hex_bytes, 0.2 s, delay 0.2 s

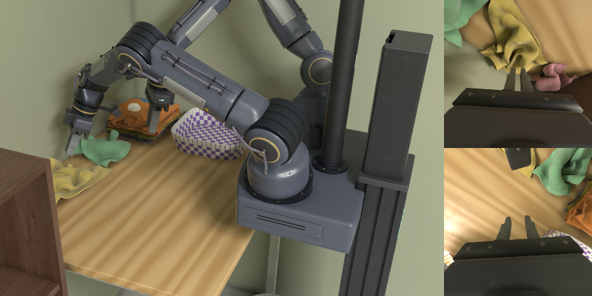R -179 701 1420, -21 98 -2, -28 -4 96, 29. L -399 751 1358, -37 92 -9, 28 2 -96, 10. Base. Camera 866, 1 48 88, 100 -3 0

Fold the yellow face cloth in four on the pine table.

8A885F88C8357C4657BC97AE88E8137628A0672DD1800800800
